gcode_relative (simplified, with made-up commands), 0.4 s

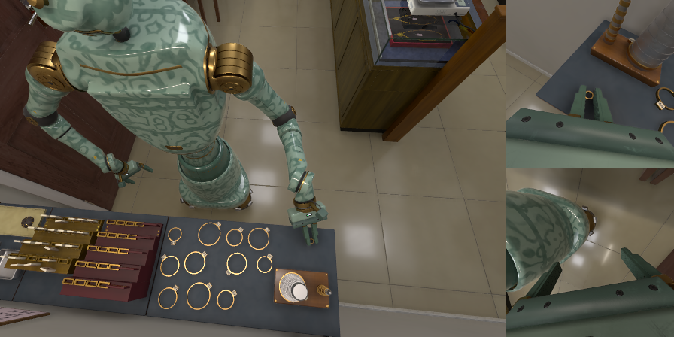R 127 -320 546, -10 23 -97, 48 -84 -25, 110. L 445 495 865, 73 24 -64, 31 -95 -1, 15. Base. Camera 539 338 1650, -40 -6 -92, -6 100 -4

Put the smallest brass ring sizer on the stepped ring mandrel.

T2 G91 G1 X1.2 Y0.0 Z11.4 A0.0 B0.0 C0.0 S9.4
